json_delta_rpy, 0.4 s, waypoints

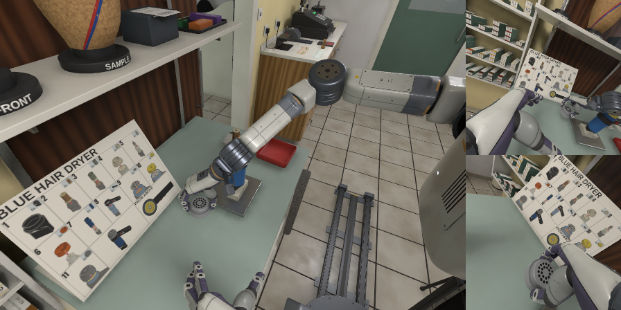R 647 69 83, 0 0 -100, 90 44 0, 57, tips 15 11 125, 25 83 125, 7 84 126, -10 43 56, -22 42 51. L 449 275 233, 30 -82 -50, -94 -34 0, 96, tips 15 12 123, 21 -106 124, 4 -106 125, -13 -107 122, -28 -104 102. Base. Camera 364 458 688, 32 -70 -64, -90 -44 3

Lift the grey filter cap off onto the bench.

{"right": {"position": {"x": 2.4, "y": 7.3, "z": -58.0}, "rotation": {"roll": -0.1, "pitch": -0.1, "yaw": -5.7}, "grip": 0.45, "thumb": {"thumb_x": 1.4, "thumb_y": 23.3, "thumb_z": -4.3}, "index": {"index_x": -2.3, "index_y": -12.9, "index_z": -1.5}, "middle": {"middle_x": 0.0, "middle_y": -12.5, "middle_z": -2.5}, "ring": {"ring_x": -0.1, "ring_y": 0.2, "ring_z": -0.4}, "little": {"little_x": 0.6, "little_y": -0.7, "little_z": 0.3}}, "left": {"position": {"x": 0.0, "y": 0.1, "z": 0.2}}, "base": {"forward": 0.0, "left": -0.2, "turn_left": 0.0}}
